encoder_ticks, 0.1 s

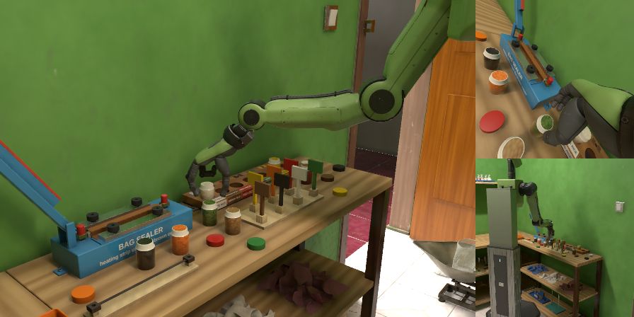R joints 22 -2 63 -49 -3, 611 -136 888, 0 0 -100, 100 5 0, 50, tips 15 14 124, 24 79 125, 7 80 125, -10 40 66. Torso joints 895. Base. Camera 324 908 1320, 19 -93 -30, -98 -21 1
2303,2029,2766,1496,2017,50,15,14,124,24,79,125,7,80,125,-10,40,66,895,0,0,2048

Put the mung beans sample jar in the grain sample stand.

2305,2029,2751,1509,2018,50,15,15,124,24,79,125,7,80,125,-10,40,65,895,0,0,2048
